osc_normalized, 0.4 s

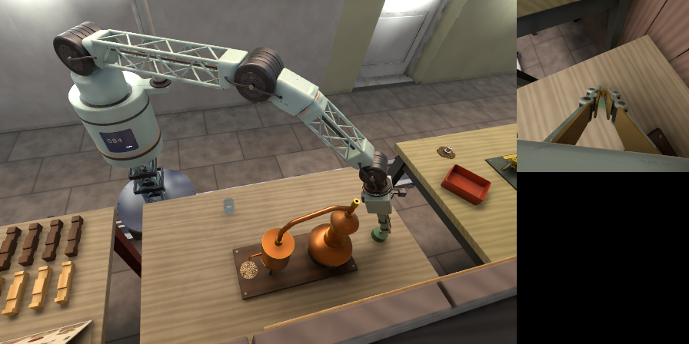R 718 1011 84, 27 40 -88, 82 -57 0, 12. Base. Camera 1067 343 1027, -60 19 -78, 24 97 5

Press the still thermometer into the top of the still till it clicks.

[-0.001, -0.007, 0.343, 0.000, 0.000, 0.000, 0.91, 0.000, 0.000, 0.000]
